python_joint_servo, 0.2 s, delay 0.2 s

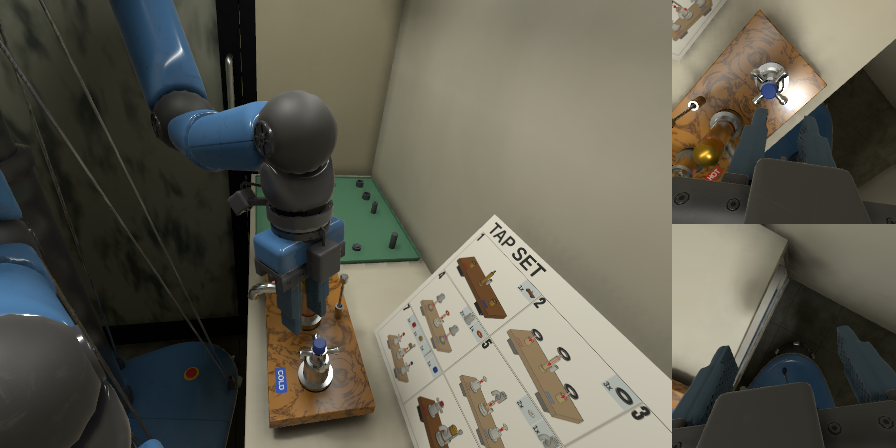R joints 43 -5 121 0 -102 0, 344 -463 132, 18 -16 -97, -68 -73 0, 94. L joints -51 33 79 -1 -104 6, 437 -222 184, 10 -10 -99, -71 -71 0, 31. Torso joints 792. Base. Camera 433 -507 511, 8 83 -56, 99 -2 11
right.servo_j([0.758, -0.087, 2.117, 0.007, -1.780, -0.008])
right.gripper.move(0.094)
left.servo_j([-0.892, 0.569, 1.387, -0.015, -1.821, 0.103])
left.gripper.move(0.031)
torso.move(0.792)
base.move(0.000, 0.000, 0.000)

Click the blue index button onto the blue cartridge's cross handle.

left.servo_j([-0.959, 0.378, 1.717, -0.011, -1.729, 0.027])
left.gripper.move(0.091)
